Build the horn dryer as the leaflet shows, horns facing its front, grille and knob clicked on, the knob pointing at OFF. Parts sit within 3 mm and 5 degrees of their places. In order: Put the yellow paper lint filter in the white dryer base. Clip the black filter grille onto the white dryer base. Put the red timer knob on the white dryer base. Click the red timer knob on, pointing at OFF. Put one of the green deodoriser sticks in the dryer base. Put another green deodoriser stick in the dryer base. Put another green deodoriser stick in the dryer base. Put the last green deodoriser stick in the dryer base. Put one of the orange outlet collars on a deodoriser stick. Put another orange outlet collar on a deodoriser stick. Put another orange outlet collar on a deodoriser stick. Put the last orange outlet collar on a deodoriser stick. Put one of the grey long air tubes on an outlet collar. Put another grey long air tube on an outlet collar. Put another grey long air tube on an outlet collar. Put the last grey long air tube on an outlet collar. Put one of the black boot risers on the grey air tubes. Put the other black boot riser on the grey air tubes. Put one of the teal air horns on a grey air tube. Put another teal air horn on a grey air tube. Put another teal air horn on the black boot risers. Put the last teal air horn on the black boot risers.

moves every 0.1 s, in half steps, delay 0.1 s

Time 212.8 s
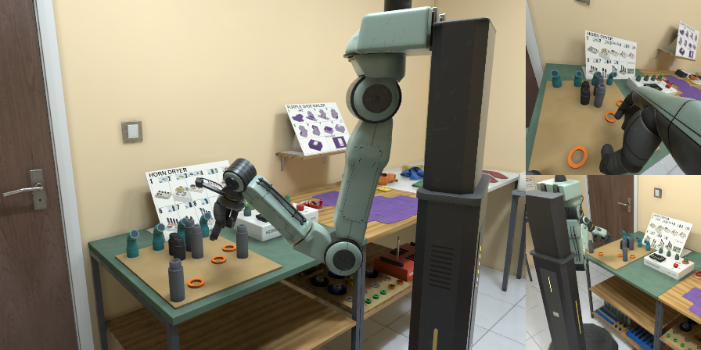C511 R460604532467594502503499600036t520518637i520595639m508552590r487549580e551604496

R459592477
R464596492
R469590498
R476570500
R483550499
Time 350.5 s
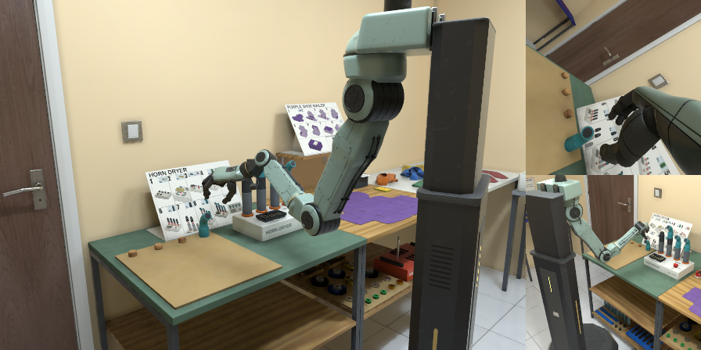C511 R449601623465584541408461500051t519521648i531592650m508592650r487548579e541593536

R473536497
R484528509500500500500
R491520511
R494516508
hold
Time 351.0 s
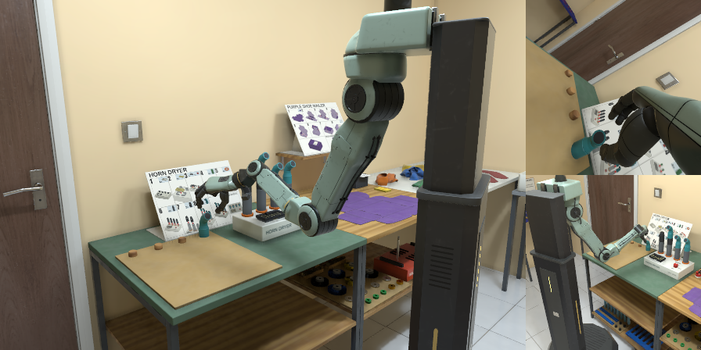C511 R445608624465584541408461500051t519521648i531592650m508592650r487548579e539592536

R498502501
hold
hold
R497506503
R494514505
R491522511
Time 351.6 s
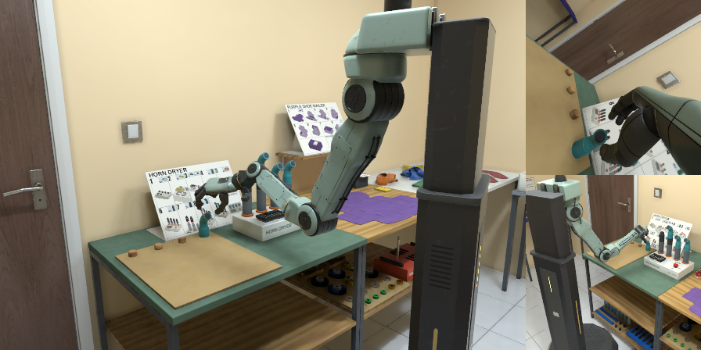C511 R444610625465584541408461500051t519521648i531592650m508592650r487548579e539592536

R489528515503502500500
R488530516
R486530515
R486530515
R488530516t500501500i500499500m500498500
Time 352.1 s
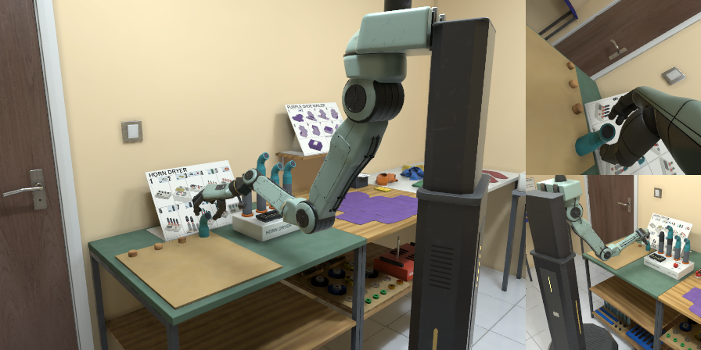C511 R440618629465584542408461501051t519521648i531592650m508592650r487548579e537590539

R491522514t500505500i500495500m500495500
R494514508t500508500i500492500m500492500
R497508503t500510500i500490500m500490500
Rt500510500i500489500m500489500
Rt500509500i500489500m500489500
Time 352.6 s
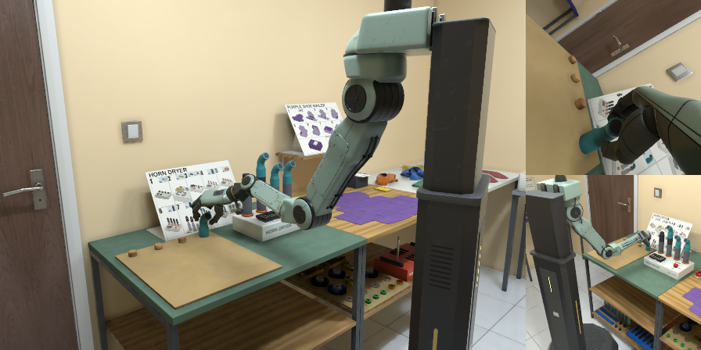C511 R438623631465584542408461501033t520530648i531582650m508582650r487548579e536589540

Rt500508500i500495500m500495500
Rt500502499i499498499m500499499
Rt501512497i498495498m500495497r500500497
R500500500t502521493i498489496m500490495r500500496
R500492500t503523492i498488496m500489495
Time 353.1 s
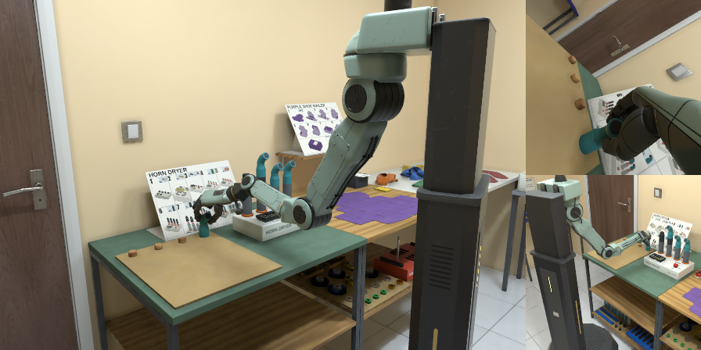C511 R439622631465584542408461501026t519533648i531578650m508578650r487549578e536589540

R500480500t503524492i498486496m499487495r500500497
R500472500t502523493r500500497
R500468500r500500497
R500460500m500489496r500501497
R498448501r500501497
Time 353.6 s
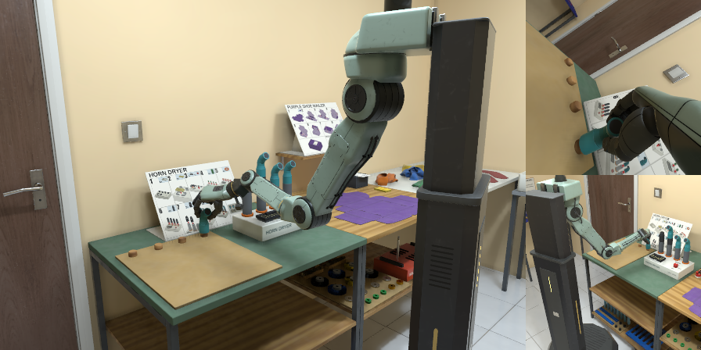C511 R439616631465584542408461501024t520534648i530578650m507576649r487549573e535588541

R498426501
R500406500r500501497
R500396500
R503396500
R510394505r500502499
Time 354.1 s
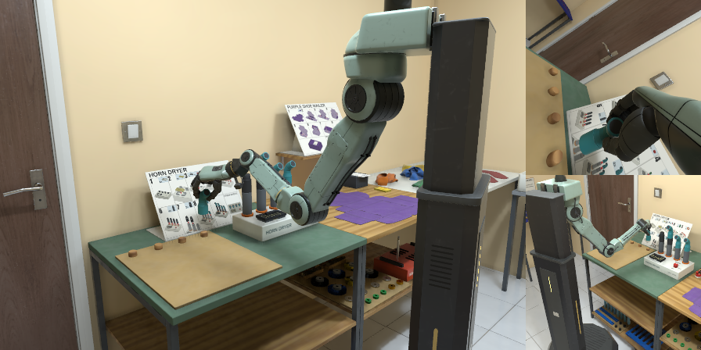C511 R438595631465584542408461501024t520534648i531578650m508577649r487550569e533586544

R522396510
R544408520
R562422528
R579438535500498500500
R590452538
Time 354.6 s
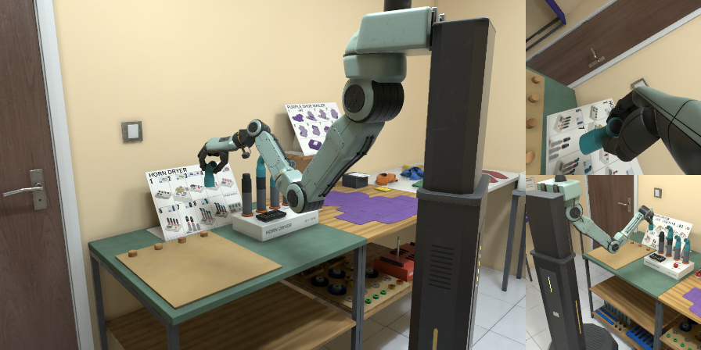C511 R448569635465583543408461501024t519534648i531578650m508577649r487552568e532579554

R592460541499498498500
R592464541
R590466538500498500500
R581468535500498500500
R561478527
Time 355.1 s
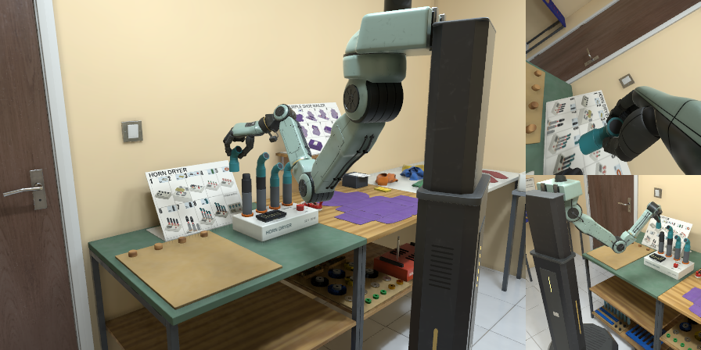C511 R475556647464583542408461499024t519534648i531578650m508577649r487552568e545573566

R540490518499498498500
R519510510
R508526503
R503528500
R500520500
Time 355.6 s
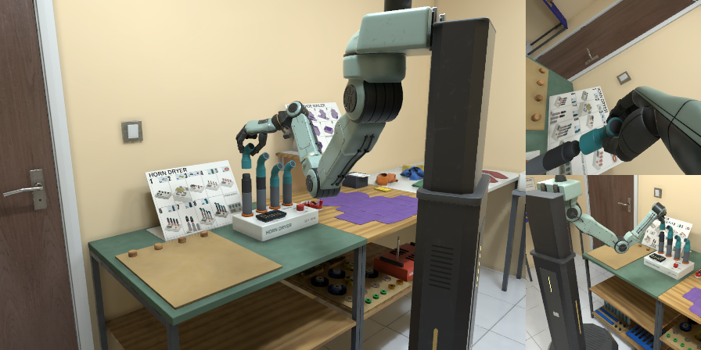C511 R483558650464584541408462498024t519534648i531578650m508577649r487552568e549573567

R499512498
hold
R500498500
hold
hold
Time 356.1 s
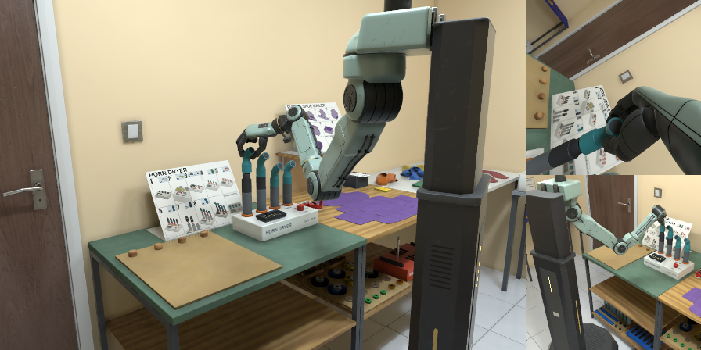C511 R483560650464584541408462498024t519534648i531578650m508577649r487552568e549574566

R500500500
R500504500
R499510498500500503500
R499514498
R502518499
R502520499
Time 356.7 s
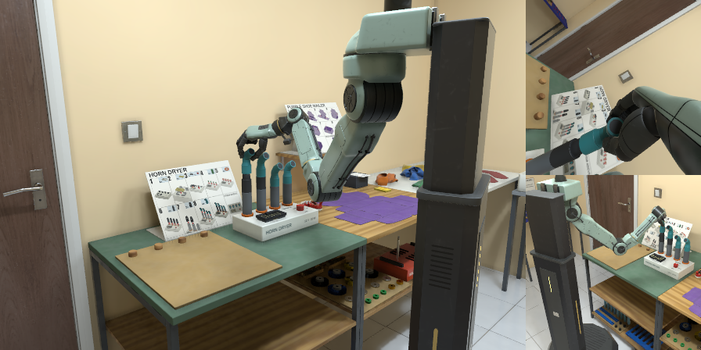C511 R483562650463583541408461498024t519534648i531578650m508577649r487552568e549575565

R500522500
R500522500
R499518498
R499512498
hold
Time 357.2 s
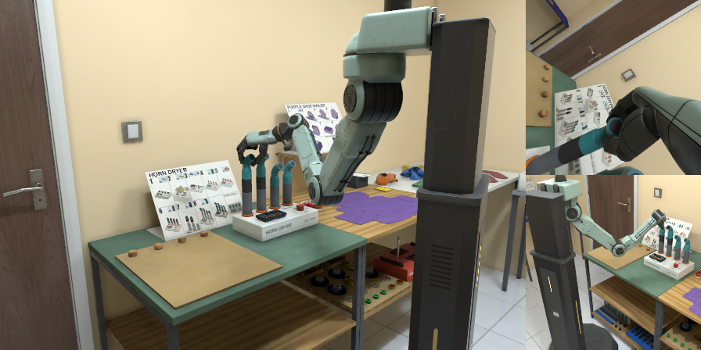C511 R483568650463583541408460498024t519534648i531578650m508577649r487552568e550578562

hold
Rt501512497i499493498m500494498
Rt501500500i500499500m500499500
R500500500500498500500t500499500i500501500m500501500
hold
R501500502t500500499i500501500m500501500
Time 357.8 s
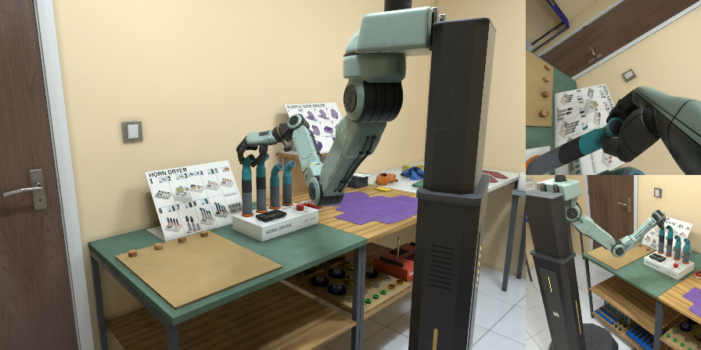C511 R483568650463583541408460497028t519532648i531579650m508578650r487552568e550577563

Rt500499500i500501500m500501500
Rt500495500i500505500m500505500r500500501
Rt500491501i500510500m500511500r500498505
Rt500490501i500510500m500512500r500499506
Rt500494501m500508500r500499506
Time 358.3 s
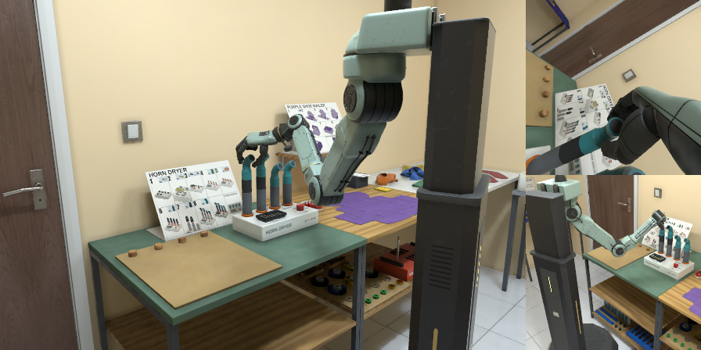C511 R483568650463583541408460497045t519524649i531588650m508588650r487551572e550577563

Rt500498500i500502500m500503500r500499506
R499498498r500498505
R503490495r500498504
R509478489
R518460479
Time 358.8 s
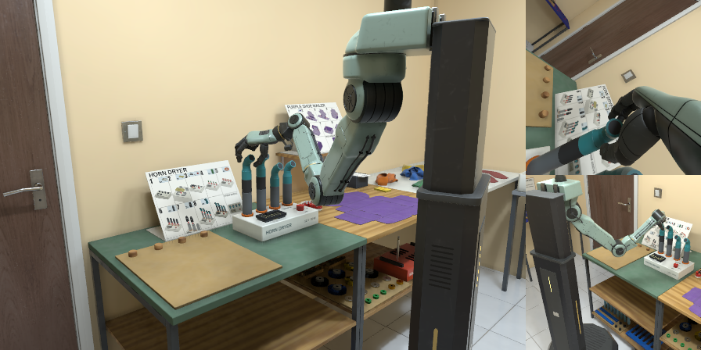C511 R484565649463583541408460497050t519522649i531591650m508591650r487548579e550577563

R526444469r500500501
R530446468
R532460469498502501500t500498500i500502500m501501500
R524476479494510502500t500494500i500505500m501505500
R515488487490518501500t500491500i500508500m500508500
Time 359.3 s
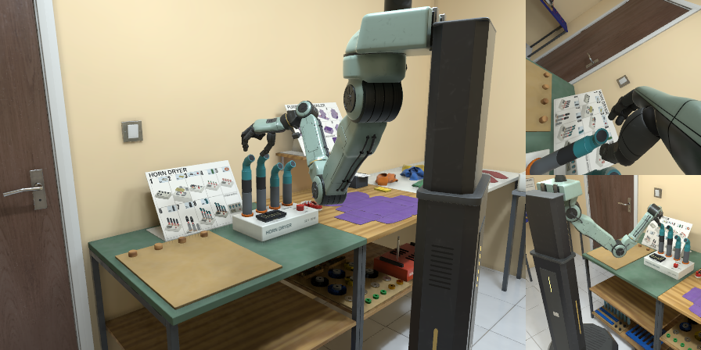C511 R492553641463583541409459501053t519520649i531592650m508593650r487548580e553578563

R511496491487526503500t500489500i500510500m500510500
R511496491486530505500t500489500i500511500m500511500
R512496489484532503500t500489500i500511500m500511500
R512498489484532503500t500491500i500509500m500509500
R512500492486532502500m500505500
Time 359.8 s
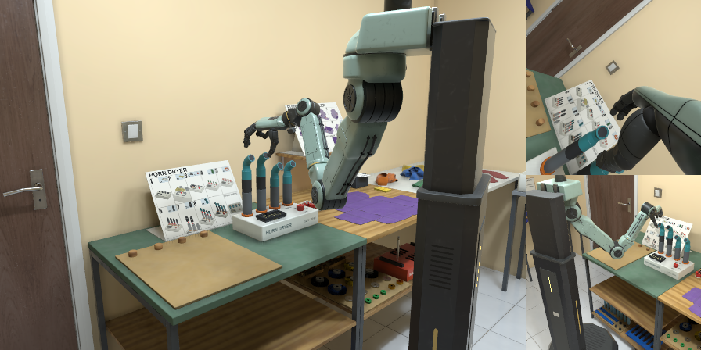C511 R495553639471588539414459529083t519505649i531607650m508608650r487548580e552580560

R512502492486532502500
R513504491484530503500
R515504490486530505500
R516502491487532503500
R515504492486532502500
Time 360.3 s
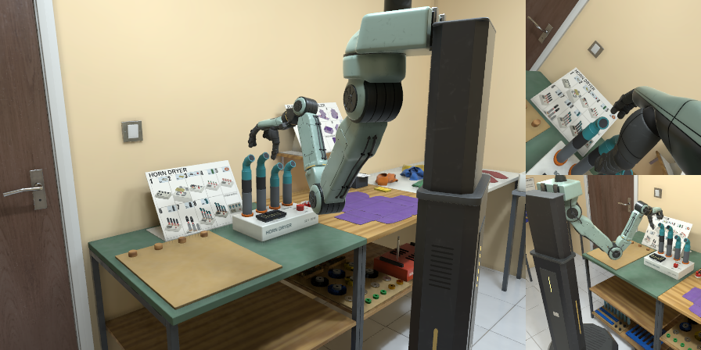C511 R500554636479592533431462562090t519501649i531611650m508611650r487548580e549583556

R513504491484532503500
R515504490484532503500
R516504491486532502500
R515504492486530502500
R515504492486530502500
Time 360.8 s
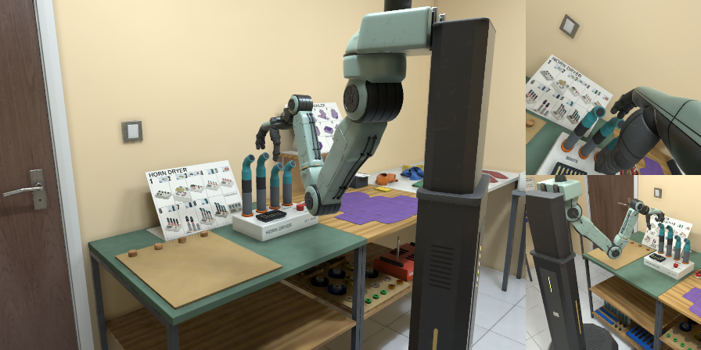C511 R504555633485596524455471585090t519501649i531611650m508611650r487548580e545583555

R516504491487532503500
R515504490494532508500
R516504488502530511500
R518504487506530513500
R516506488506530513500
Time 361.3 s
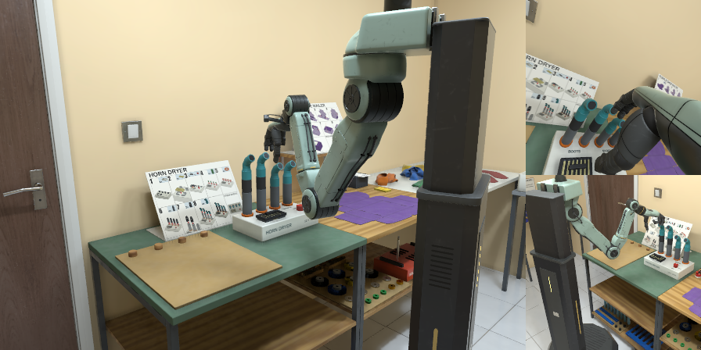C511 R509556631483596524483473595090t519501649i531611650m508611650r487548580e544585552

R515508490508532515500
R516508488508532515500
R515506487508530515500
R515506487508530515500
R515506487506532513500
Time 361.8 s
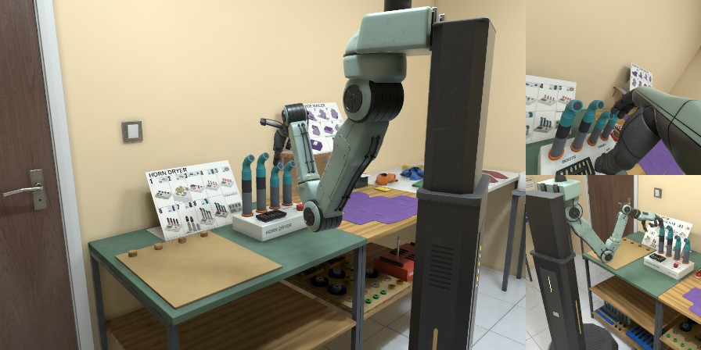C511 R513558628478590537516466593090t519501649i531611650m508611650r487548580e544591541

R515506490508532512500
R515506490509530513500
R514506488508530515500
R514508488508532515500
R514508488506532513500
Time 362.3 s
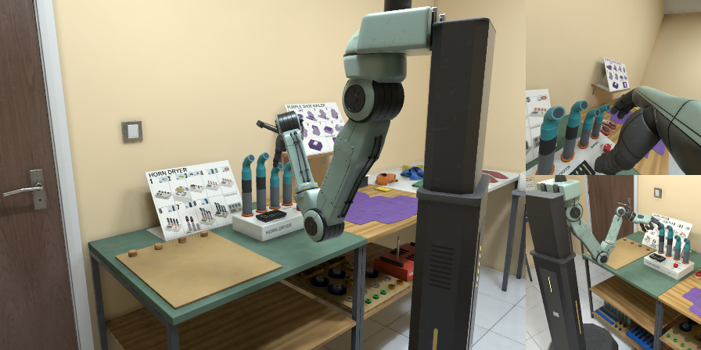C511 R518559625479583551551464578090t519501649i531611650m508611650r487548580e544596530

R514506488506530513500
R515506490508530515500
R515508490508532515500
R512510489506530513500
R508512493504522510500
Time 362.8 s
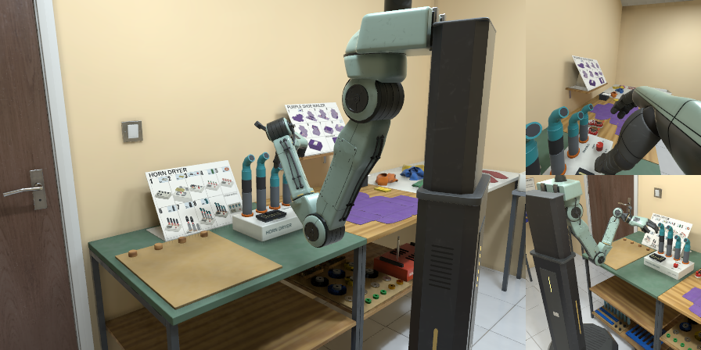C511 R522561622485577562576469557090t519501649i531611650m508611650r487548580e542597525

R505516496502514506500
R503516497
R502516499
hold
hold
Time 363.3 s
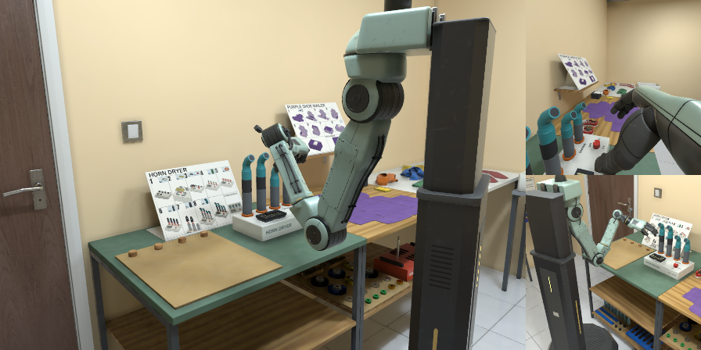C511 R523565622487575564580470552090t519501649i531611650m508611650r487548580e544598523

R500500500
hold
hold
hold
hold
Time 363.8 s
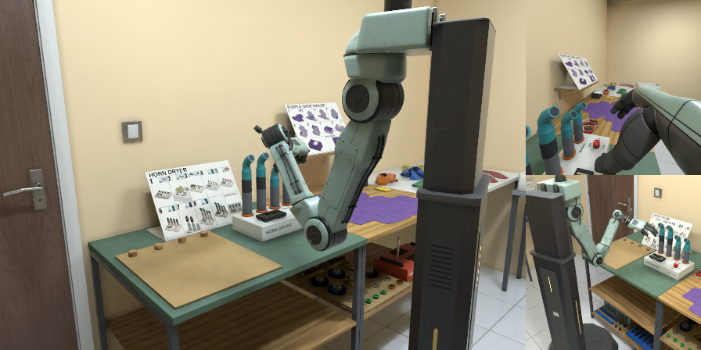C511 R523565622487576564580470552090t519501649i531611650m508611650r487548580e544598523

hold
hold
hold
hold
hold
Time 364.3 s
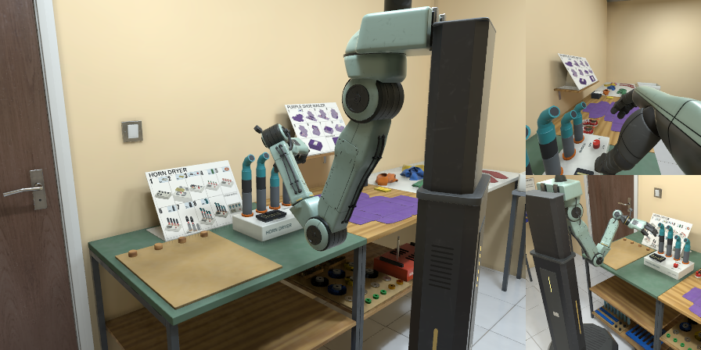C511 R523565622487576564580470552090t519501649i531611650m508611650r487548580e544598523

done
